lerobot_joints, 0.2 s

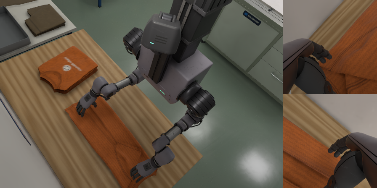R joints -29 -3 126 -2 -60 -3, 315 -259 71, 1 0 -100, 100 0 1, 90, tips 15 -6 124, 25 99 125, 5 99 126, -15 99 122, -38 95 107. L joints -31 -2 130 11 -64 -21, 295 234 76, 0 0 -100, -95 30 0, 90, tips 15 6 124, 25 -99 126, 5 -100 125, -16 -100 121, -38 -95 107. Torso joints 554. Base. Camera 650 332 1362, -45 -31 -84, -75 65 16
{"right_j1.pos": -28.7, "right_j2.pos": -3.5, "right_j3.pos": 125.6, "right_j4.pos": -1.7, "right_j5.pos": -59.6, "right_j6.pos": -2.5, "right_grip.pos": 94, "right_thumb_x.pos": 14.9, "right_thumb_y.pos": -5.7, "right_thumb_z.pos": 124.3, "right_index_x.pos": 25.3, "right_index_y.pos": 99.3, "right_index_z.pos": 125.4, "right_middle_x.pos": 5.0, "right_middle_y.pos": 99.4, "right_middle_z.pos": 125.5, "right_ring_x.pos": -15.5, "right_ring_y.pos": 99.4, "right_ring_z.pos": 121.7, "right_little_x.pos": -38.2, "right_little_y.pos": 95.2, "right_little_z.pos": 106.6, "left_j1.pos": -30.9, "left_j2.pos": -1.7, "left_j3.pos": 130.0, "left_j4.pos": 10.8, "left_j5.pos": -63.9, "left_j6.pos": -20.8, "left_grip.pos": 93, "left_thumb_x.pos": 15.2, "left_thumb_y.pos": 5.5, "left_thumb_z.pos": 124.4, "left_index_x.pos": 25.3, "left_index_y.pos": -98.8, "left_index_z.pos": 125.5, "left_middle_x.pos": 5.0, "left_middle_y.pos": -99.6, "left_middle_z.pos": 125.3, "left_ring_x.pos": -15.5, "left_ring_y.pos": -99.8, "left_ring_z.pos": 121.4, "left_little_x.pos": -38.3, "left_little_y.pos": -95.3, "left_little_z.pos": 106.6, "t1.pos": 553.5, "forward.pos": 0.0, "left.pos": 0.0, "turn_left.pos": 0.0}

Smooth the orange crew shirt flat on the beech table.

{"right_j1.pos": -30.1, "right_j2.pos": -1.9, "right_j3.pos": 124.4, "right_j4.pos": -0.5, "right_j5.pos": -56.7, "right_j6.pos": -1.4, "right_grip.pos": 94, "right_thumb_x.pos": 14.7, "right_thumb_y.pos": -5.8, "right_thumb_z.pos": 124.0, "right_index_x.pos": 24.9, "right_index_y.pos": 99.4, "right_index_z.pos": 125.4, "right_middle_x.pos": 5.0, "right_middle_y.pos": 99.8, "right_middle_z.pos": 125.5, "right_ring_x.pos": -15.8, "right_ring_y.pos": 99.2, "right_ring_z.pos": 121.7, "right_little_x.pos": -38.5, "right_little_y.pos": 96.9, "right_little_z.pos": 105.8, "left_j1.pos": -29.8, "left_j2.pos": -1.5, "left_j3.pos": 128.3, "left_j4.pos": 14.0, "left_j5.pos": -64.1, "left_j6.pos": -25.7, "left_grip.pos": 93, "left_thumb_x.pos": 15.2, "left_thumb_y.pos": 5.5, "left_thumb_z.pos": 123.9, "left_index_x.pos": 25.2, "left_index_y.pos": -99.0, "left_index_z.pos": 125.5, "left_middle_x.pos": 5.0, "left_middle_y.pos": -99.5, "left_middle_z.pos": 125.3, "left_ring_x.pos": -15.1, "left_ring_y.pos": -99.7, "left_ring_z.pos": 121.4, "left_little_x.pos": -38.5, "left_little_y.pos": -96.8, "left_little_z.pos": 105.9, "t1.pos": 553.5, "forward.pos": 0.0, "left.pos": 0.0, "turn_left.pos": 0.0}
